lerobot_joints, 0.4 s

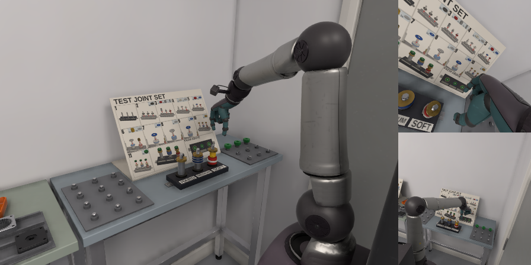R joints -2 10 -36 97 22 40 -26, 509 -217 129, 0 0 -100, 95 -33 0, 36, tips 15 11 125, 15 80 125, 7 44 74, -10 40 66, -22 40 59. Torso joints 487. Base. Camera -28 547 428, 61 -73 -32, -76 -64 3
{"j1.pos": -1.6, "j2.pos": 10.3, "j3.pos": -36.1, "j4.pos": 97.2, "j5.pos": 21.8, "j6.pos": 39.9, "j7.pos": -25.5, "grip.pos": 38, "thumb_x.pos": 15.2, "thumb_y.pos": 10.6, "thumb_z.pos": 124.8, "index_x.pos": 15.0, "index_y.pos": 80.2, "index_z.pos": 125.4, "middle_x.pos": 6.6, "middle_y.pos": 43.9, "middle_z.pos": 74.3, "ring_x.pos": -9.9, "ring_y.pos": 40.3, "ring_z.pos": 66.2, "little_x.pos": -21.6, "little_y.pos": 39.6, "little_z.pos": 59.3, "t1.pos": 486.8, "forward.pos": 0.0, "left.pos": 0.0, "turn_left.pos": 0.0}

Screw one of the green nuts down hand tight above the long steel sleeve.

{"j1.pos": 17.0, "j2.pos": 25.8, "j3.pos": -32.6, "j4.pos": 81.3, "j5.pos": 42.5, "j6.pos": 49.3, "j7.pos": -50.5, "grip.pos": 33, "thumb_x.pos": 15.2, "thumb_y.pos": 13.8, "thumb_z.pos": 124.7, "index_x.pos": 15.0, "index_y.pos": 77.1, "index_z.pos": 125.4, "middle_x.pos": 5.6, "middle_y.pos": 43.9, "middle_z.pos": 74.3, "ring_x.pos": -9.9, "ring_y.pos": 39.3, "ring_z.pos": 66.1, "little_x.pos": -21.8, "little_y.pos": 39.8, "little_z.pos": 58.8, "t1.pos": 486.8, "forward.pos": 0.0, "left.pos": 0.0, "turn_left.pos": 0.0}
